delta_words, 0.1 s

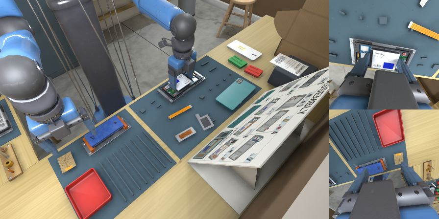R -260 445 244, 0 100 0, -84 0 -55, 94. L 42 541 547, 0 100 0, -76 0 -65, 79. Base. Camera 581, -4 80 60, 100 4 0

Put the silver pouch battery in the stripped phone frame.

R right 0 L down 6 near 1 tipnear 1 close 3
